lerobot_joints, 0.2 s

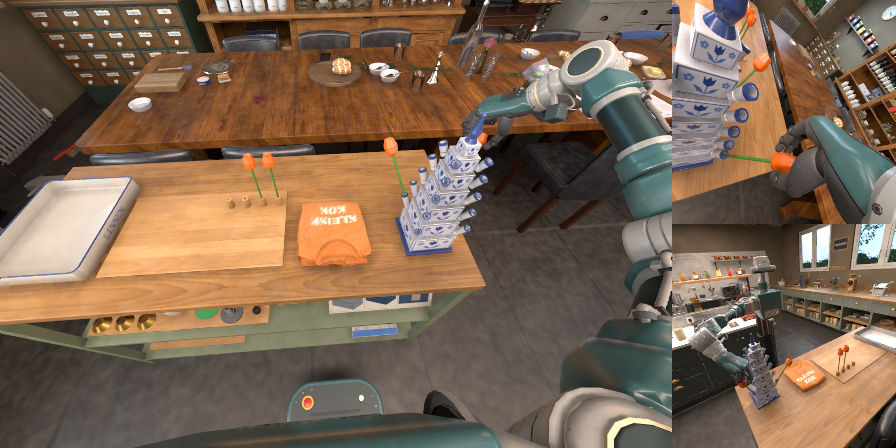R joints 74 60 -57 62 101 -74 -57, 633 -410 263, 12 -6 -99, 63 78 3, 28, tips 14 23 124, 24 64 126, 6 68 126, -10 43 56, -22 42 51. Torso joints 770. Base. Camera 127 -11 641, 59 -4 -81, -7 -100 0
{"j1.pos": 74.5, "j2.pos": 60.1, "j3.pos": -57.1, "j4.pos": 61.7, "j5.pos": 100.9, "j6.pos": -74.2, "j7.pos": -56.8, "grip.pos": 29, "thumb_x.pos": 14.2, "thumb_y.pos": 22.5, "thumb_z.pos": 124.4, "index_x.pos": 23.9, "index_y.pos": 63.6, "index_z.pos": 125.5, "middle_x.pos": 6.2, "middle_y.pos": 67.8, "middle_z.pos": 125.8, "ring_x.pos": -9.9, "ring_y.pos": 42.9, "ring_z.pos": 55.6, "little_x.pos": -21.9, "little_y.pos": 42.0, "little_z.pos": 50.7, "t1.pos": 769.7, "forward.pos": 0.0, "left.pos": 0.0, "turn_left.pos": 0.0}

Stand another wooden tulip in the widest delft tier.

{"j1.pos": 75.9, "j2.pos": 59.2, "j3.pos": -57.0, "j4.pos": 60.0, "j5.pos": 100.5, "j6.pos": -75.6, "j7.pos": -57.2, "grip.pos": 44, "thumb_x.pos": 15.2, "thumb_y.pos": 14.5, "thumb_z.pos": 124.4, "index_x.pos": 23.9, "index_y.pos": 75.6, "index_z.pos": 125.5, "middle_x.pos": 6.2, "middle_y.pos": 75.8, "middle_z.pos": 125.8, "ring_x.pos": -9.9, "ring_y.pos": 41.9, "ring_z.pos": 59.5, "little_x.pos": -21.9, "little_y.pos": 41.0, "little_z.pos": 53.7, "t1.pos": 769.8, "forward.pos": 0.0, "left.pos": 0.0, "turn_left.pos": 0.0}
